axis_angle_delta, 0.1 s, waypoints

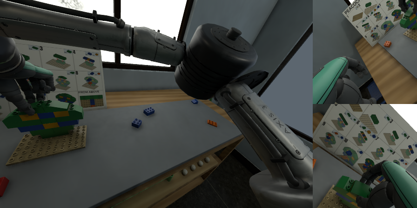R 595 114 136, 3 0 -100, 100 0 3, 25, tips 15 26 124, 24 66 125, 6 66 125, -10 43 55, -22 42 51. L 401 416 220, 0 0 -100, -100 9 0, 54, tips 15 -12 124, 24 -81 126, 6 -82 125, -10 -40 66, -22 -39 59. Base. Head -28 12. Camera 257 -45 343, 72 -47 -52, -44 -88 18

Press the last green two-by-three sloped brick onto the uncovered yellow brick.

right position: 0.1 0.0 -1.3; rotation: -0.48 0.62 -0.62 0.7; gripper: 1.1; thumb: 0.4 3.5 -1.4; index: -0.2 -1.7 -0.6; middle: -0.1 -1.7 -0.7; ring: 0.1 -0.1 0.1; little: 0.0 0.0 0.0
left position: 0.2 0.0 -0.1; rotation: -0.05 1.00 -0.06 0.1; gripper: 5.5; thumb: 0.0 0.0 0.0; index: 0.0 -0.1 0.0; ring: 0.0 -0.1 -0.1; little: 0.1 0.0 0.0
base: 0.0 0.0 0.0
head: 0.5 -0.2
